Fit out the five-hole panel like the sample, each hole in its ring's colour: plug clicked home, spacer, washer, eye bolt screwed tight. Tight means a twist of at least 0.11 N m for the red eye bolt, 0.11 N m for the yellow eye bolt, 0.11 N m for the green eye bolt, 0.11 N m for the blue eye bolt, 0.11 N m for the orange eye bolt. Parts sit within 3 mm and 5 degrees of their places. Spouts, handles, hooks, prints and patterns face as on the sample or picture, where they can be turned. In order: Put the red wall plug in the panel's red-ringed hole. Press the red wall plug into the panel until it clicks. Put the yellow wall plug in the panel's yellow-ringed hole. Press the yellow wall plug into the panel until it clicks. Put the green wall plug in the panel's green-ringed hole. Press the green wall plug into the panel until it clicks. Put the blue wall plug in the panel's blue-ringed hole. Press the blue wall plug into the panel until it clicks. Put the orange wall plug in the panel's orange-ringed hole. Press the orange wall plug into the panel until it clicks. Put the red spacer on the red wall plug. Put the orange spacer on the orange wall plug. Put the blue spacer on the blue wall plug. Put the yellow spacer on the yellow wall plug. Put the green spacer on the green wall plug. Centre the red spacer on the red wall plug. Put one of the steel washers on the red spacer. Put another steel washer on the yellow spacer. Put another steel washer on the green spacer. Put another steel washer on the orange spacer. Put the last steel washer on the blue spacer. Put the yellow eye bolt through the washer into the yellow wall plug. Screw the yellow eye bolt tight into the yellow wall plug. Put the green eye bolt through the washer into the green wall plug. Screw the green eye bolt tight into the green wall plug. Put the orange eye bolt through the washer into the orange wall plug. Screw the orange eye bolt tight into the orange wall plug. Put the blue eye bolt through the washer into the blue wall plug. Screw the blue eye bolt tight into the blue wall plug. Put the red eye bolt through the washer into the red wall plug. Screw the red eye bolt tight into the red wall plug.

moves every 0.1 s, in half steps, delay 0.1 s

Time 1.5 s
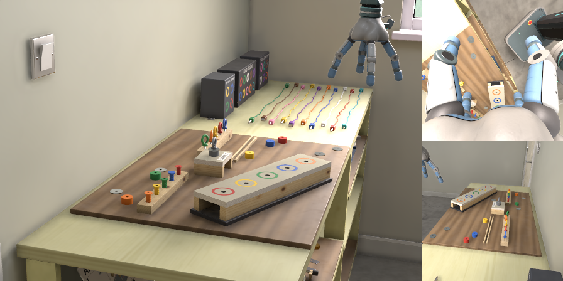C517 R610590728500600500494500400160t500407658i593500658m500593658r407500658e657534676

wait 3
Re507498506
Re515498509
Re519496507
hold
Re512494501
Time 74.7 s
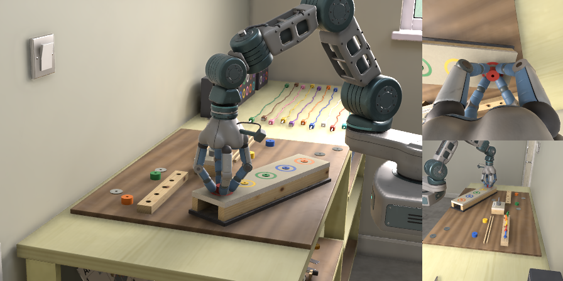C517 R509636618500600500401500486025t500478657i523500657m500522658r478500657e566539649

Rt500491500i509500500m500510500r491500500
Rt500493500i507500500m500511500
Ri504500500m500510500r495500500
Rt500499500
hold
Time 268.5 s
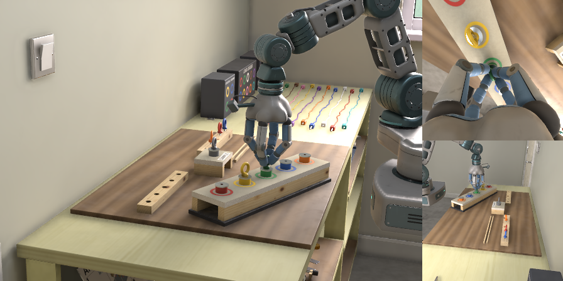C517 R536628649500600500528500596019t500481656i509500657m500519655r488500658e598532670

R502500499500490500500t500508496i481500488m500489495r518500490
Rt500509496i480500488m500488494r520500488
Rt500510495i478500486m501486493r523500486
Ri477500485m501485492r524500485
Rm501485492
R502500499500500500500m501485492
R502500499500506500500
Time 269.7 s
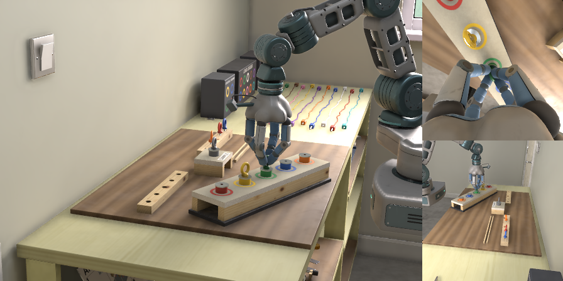C517 R535628649499600500546500589018t500481656i506500656m500518655r489500658e598532671

Ri479500485m502483491
Rm502483492
Rm502484492
R505500497502504499500m502484492
R505500497500514500500t500511495m502483492
R505500497500524500500m502483492
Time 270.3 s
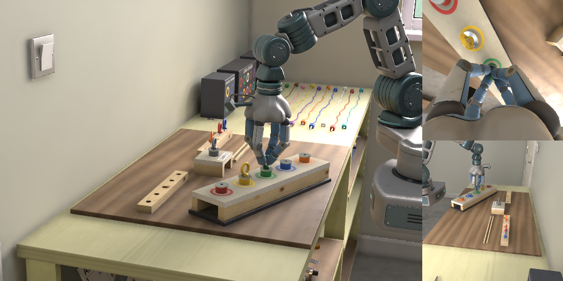C517 R535628649500600500549500587018t500481655i506500656m500518655r489500658e597532670

R505500497500518500500i480500486m502483492
R505500497m502483491
Rm502483492r524500485
Rm502484492
Rt500508496i486500490m501488494r518500489
R507500497499500498500t500503499i495500497m500496498r506500497
R507500497499496498500t500499500i501500500m500501500r499500500e502506499
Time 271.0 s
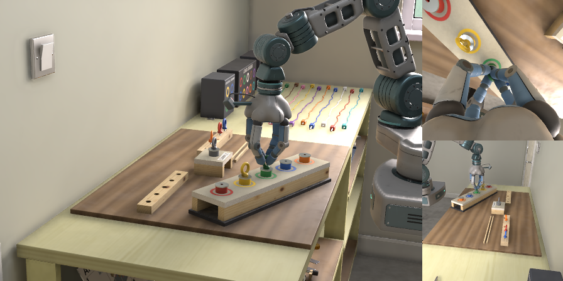C517 R535628649499600500556500583018t500481655i505500655m500518655r488500658e598532671

R505500497499482498500t500497500i503500500m500503500r497500500e504506500
R505500497499464498500t500499501i499500500m500501501r506500497
R504502498500456500500t500505498i489500494m500492497r515500492
R502502499500458500500t500511495i480500488m500483492r523500487
R502500499500474500500r521500488
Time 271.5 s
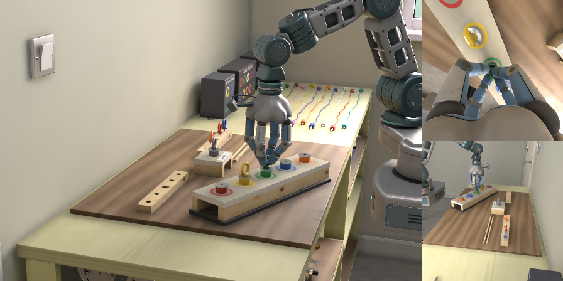C517 R536628649500600500532500595020t500480656i509500657m500519655r489500658e598533670

Rt500507497i482500490m500488495r518500490
Rt500508497i481500488m500487494r520500488
Rt500509496i479500486m500485492r522500486
Rt500510495i478500485m500484491r523500485
hold
R500500500500500500500i478500486
R500498500500506500500t500509496m500485492
